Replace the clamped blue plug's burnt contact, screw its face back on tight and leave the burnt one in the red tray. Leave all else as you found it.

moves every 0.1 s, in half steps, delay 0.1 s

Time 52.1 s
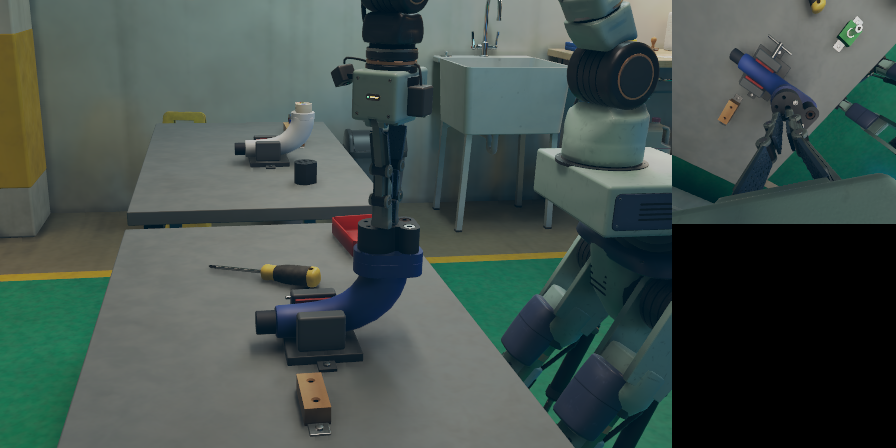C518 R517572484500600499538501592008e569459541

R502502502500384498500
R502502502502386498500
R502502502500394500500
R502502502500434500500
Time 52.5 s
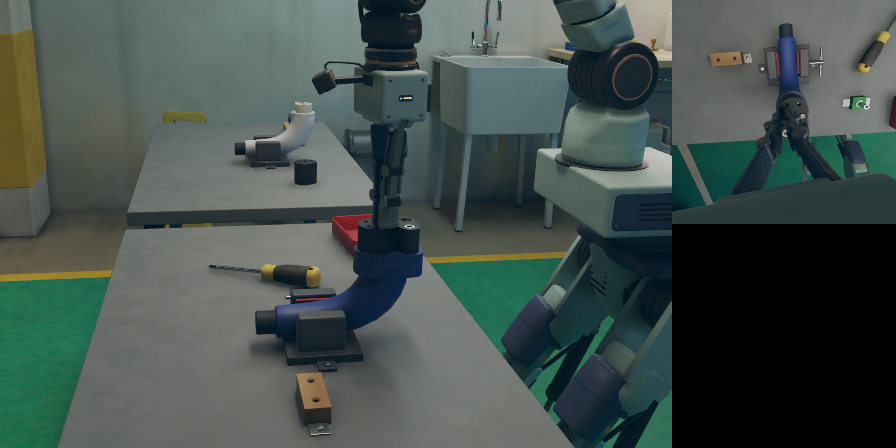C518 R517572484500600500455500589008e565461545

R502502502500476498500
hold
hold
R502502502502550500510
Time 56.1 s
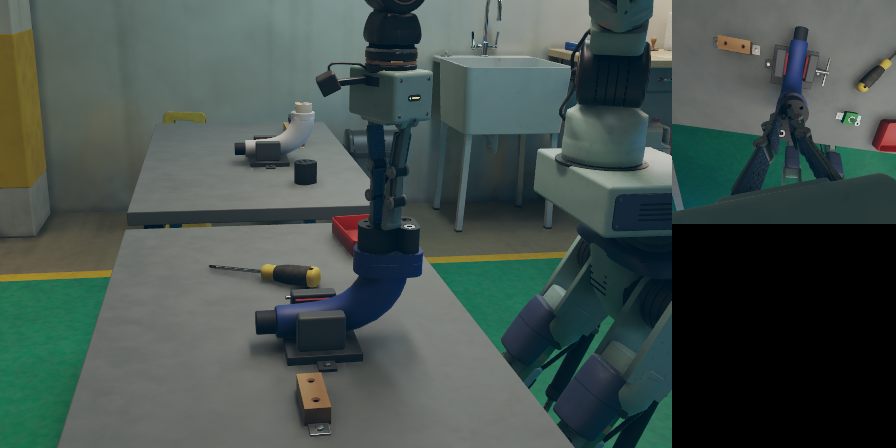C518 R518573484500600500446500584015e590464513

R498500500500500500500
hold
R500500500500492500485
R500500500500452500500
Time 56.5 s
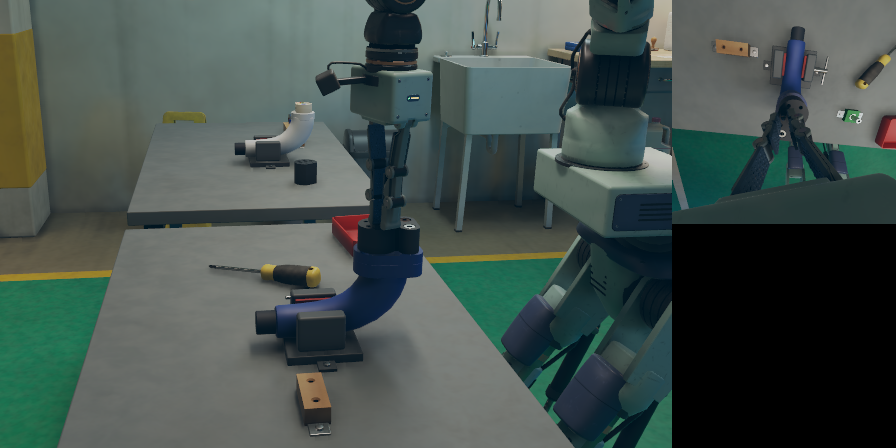C518 R518573484500600500448500585015e590464513

R500502500500408498500
R500502500500388498500
R500502500500384500500
R500502500500384500500
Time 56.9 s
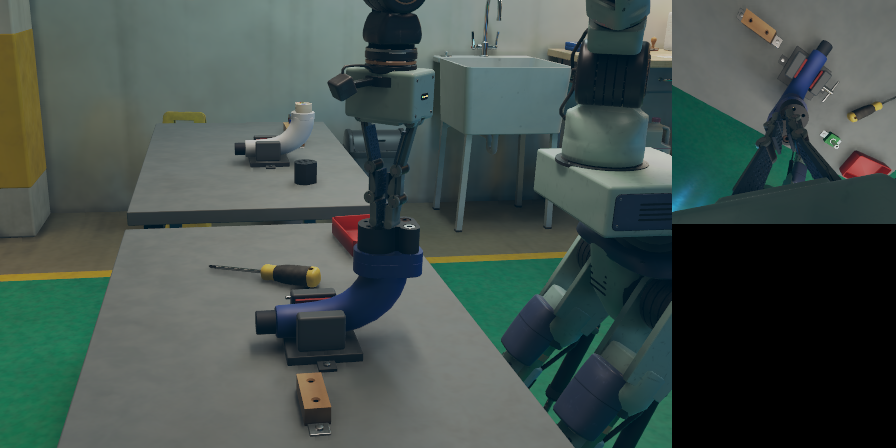C518 R518573484501600500410501544008e587462517

R500502500502384498500
R500502500502386498500
R500502502500384498500
R500502502498386498500
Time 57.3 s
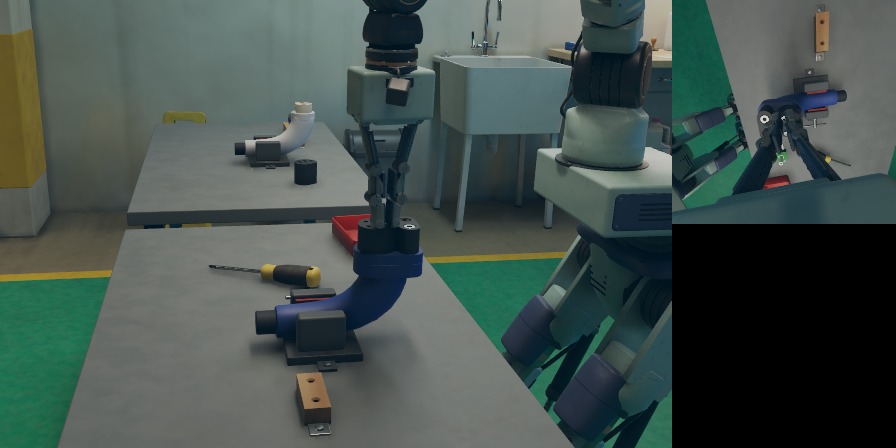C518 R518572484500600501409501459008e583460522

R500502502500386498500e488496516
R500502500500384500500
R500502500500384500500
R500502500500384498500
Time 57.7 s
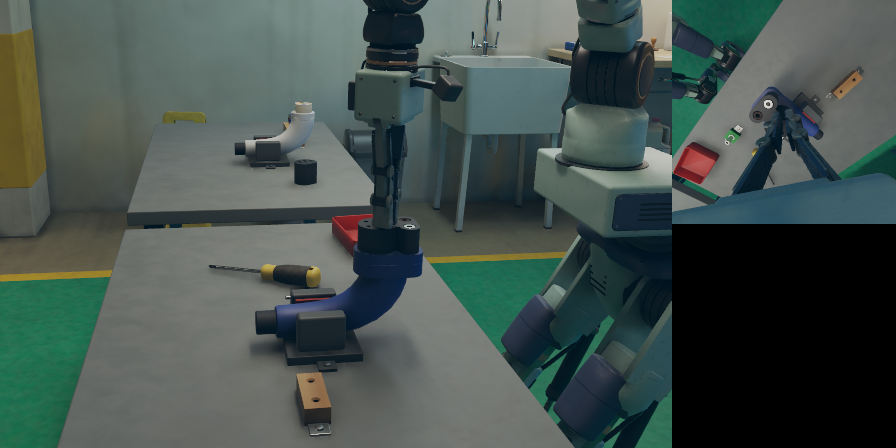C518 R518572484500600500472500404008e581459526

R500502500502384498500
R500502502500386500500
R500502502500386500500
R500502500500384498500
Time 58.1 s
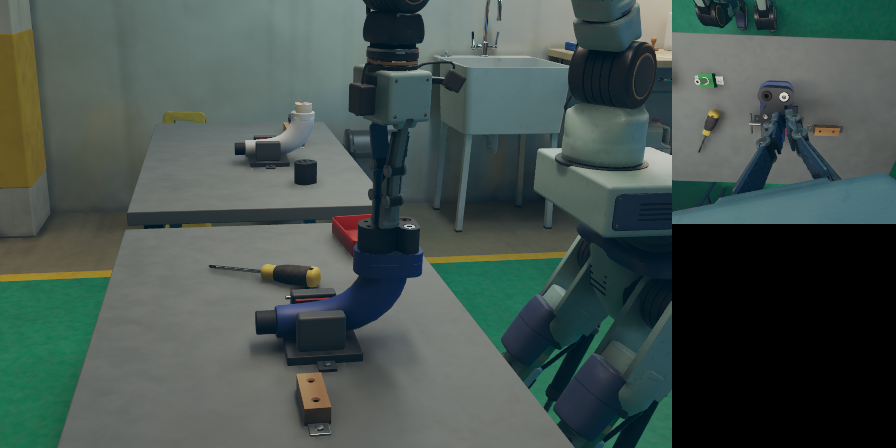C518 R518572484499600500555500416008e577459531

R500502500502384498500
R500502500500386500500
R500502500500386500500
R500502500500386498500e488502512
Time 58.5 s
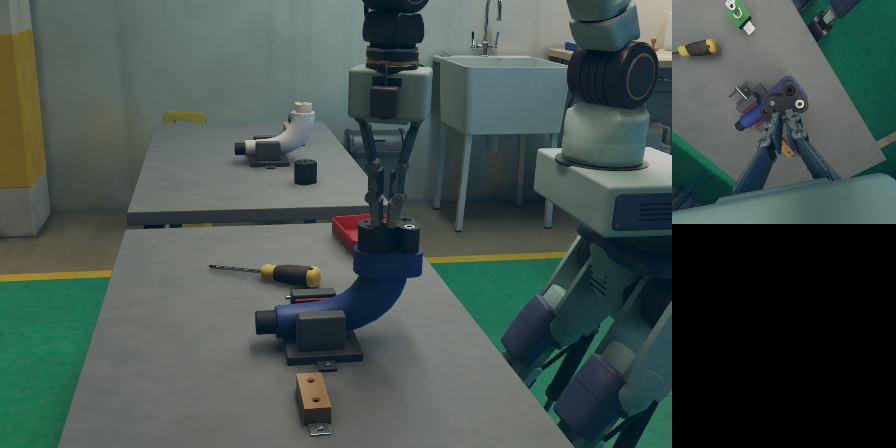C518 R518572484499600500599501488008e574459535

R502502500500384498500
R502502500500386500500
R502502500500384500500
R502502500500386498500
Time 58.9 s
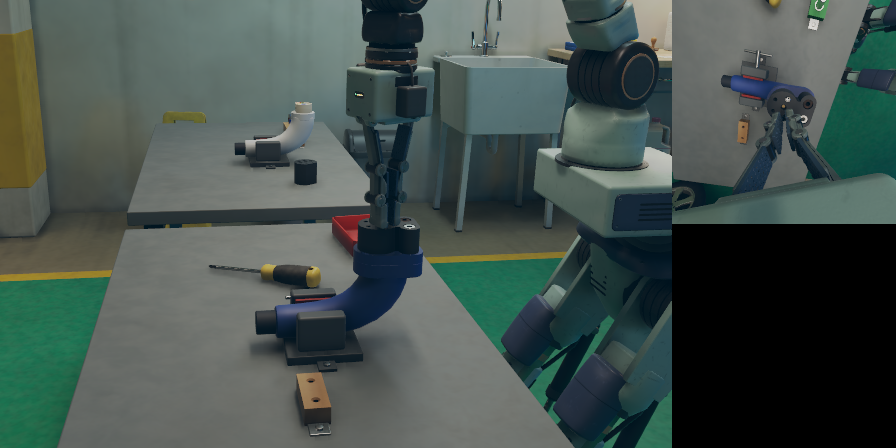C518 R517572484500600500574501567008e571459538

R502502500500386498500
R502502502500386498500
R502502502500384498500
R502502502500384498500
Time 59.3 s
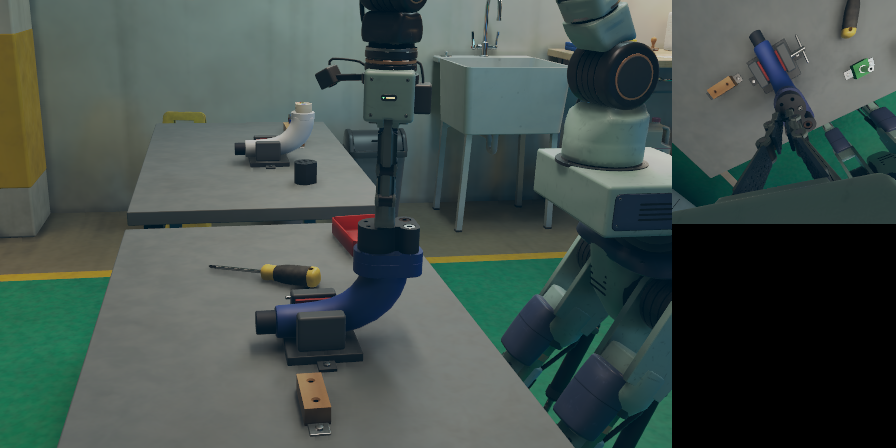C518 R517572484500600500497500600008e567460543

R502502502500394498500
R502502502500434500500
hold
R502502502500496498500
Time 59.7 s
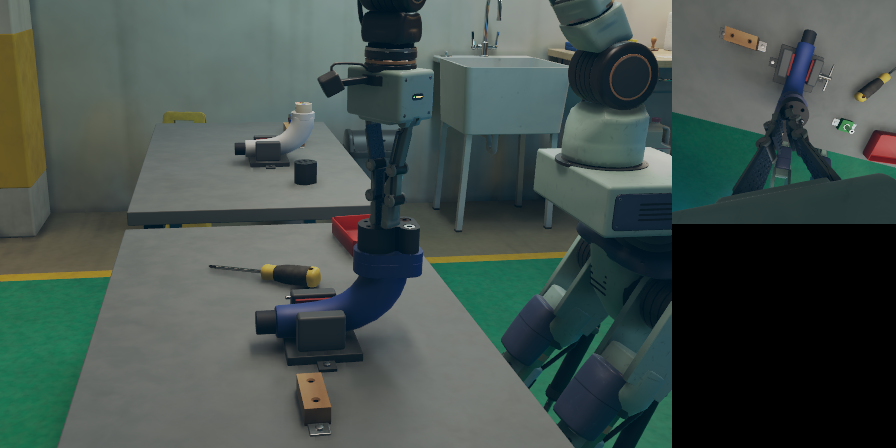C518 R517572484500600500432500573008e563461547

R502502502500500498500
hold
R502502502500510500510
R502504502500550500507
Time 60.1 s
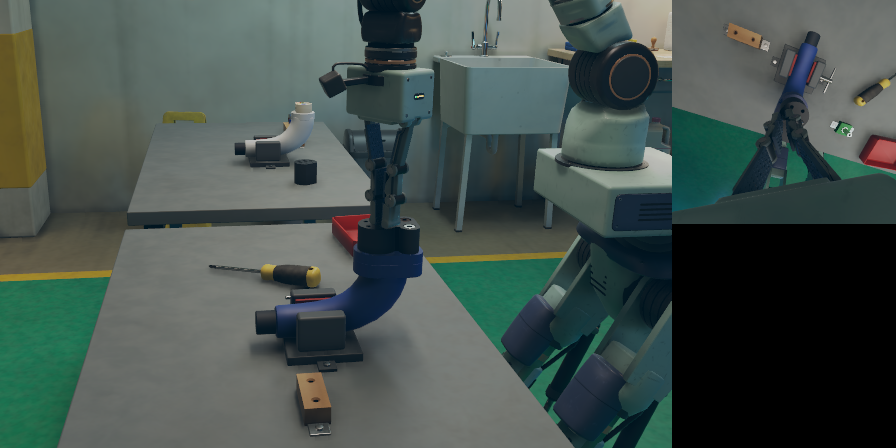C518 R517572484500600500430500571008e563462547

R502504500500594498500
R500500498500614500500
R500500500502616500500
R500500500502616500500e524494474
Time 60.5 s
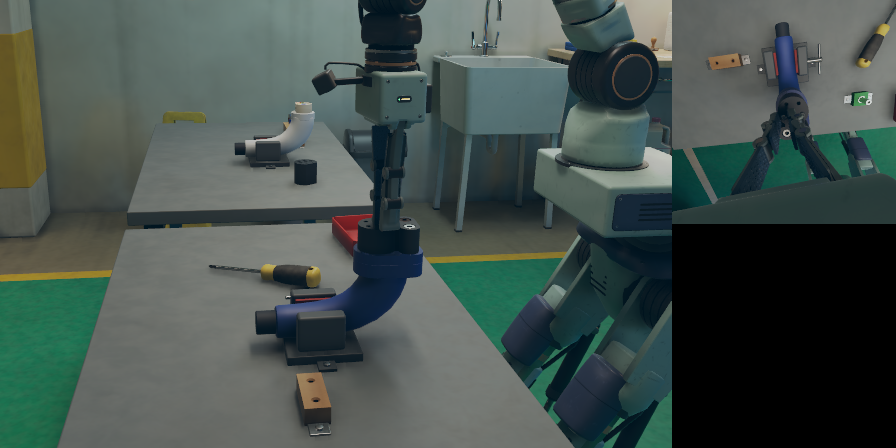C518 R518572484500600499480501598015e566460544

R498500500500616500500
R500500498500618500500
R500500500500610500500
R500500500500566500500
